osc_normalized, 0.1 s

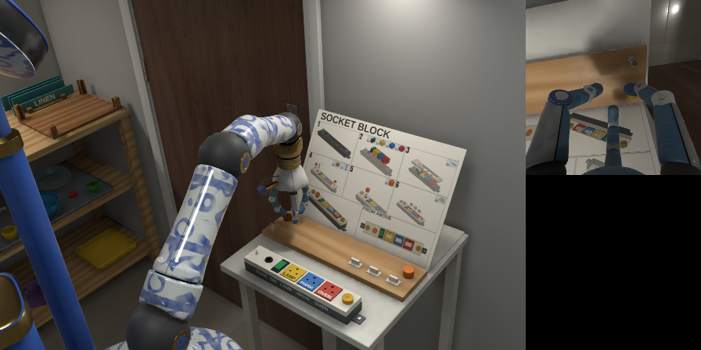R 547 299 62, -1 0 -100, 39 92 -1, 36, tips 0 -26 147, 22 13 147, -23 13 146. Base. Camera -102 -731 934, 41 75 -52, 84 -53 -10

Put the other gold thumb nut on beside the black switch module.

[0.010, 0.057, -0.010, -0.012, 0.009, 0.033, 0.50, 0.000, 0.000, 0.000, 0.000, 0.000, 0.000, 0.000, 0.000, 0.000, 0.000, 0.000, 0.000]
